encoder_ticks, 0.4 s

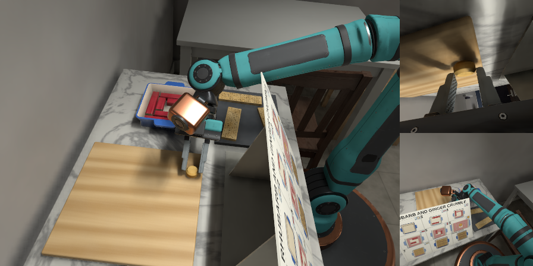R joints -6 -12 123 51 71 -102, 510 216 40, 0 74 -67, -100 0 0, 31. Base. Camera 466 681 606, 5 -72 -69, -99 -15 7
1975,1915,3451,2629,2856,884,31,0,0,2048

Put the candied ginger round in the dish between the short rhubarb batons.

1980,1906,3424,2620,2879,914,25,0,0,2048
